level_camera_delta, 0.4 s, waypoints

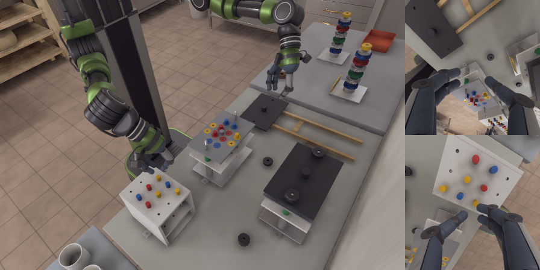R -183 588 432, 1 100 0, -99 1 14, 16, tips 0 -17 146, 12 16 147, -12 16 147. L 204 546 691, -20 98 -9, 25 -4 -97, 43, tips 0 31 145, 12 -29 147, -12 -29 146. Base. Camera 800, -6 73 68, 100 9 0

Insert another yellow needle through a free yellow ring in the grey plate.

R495543496499500500499t500500500i500499500m500500500 L500500500500500500501t500500500i500500500m500501500 B500500500
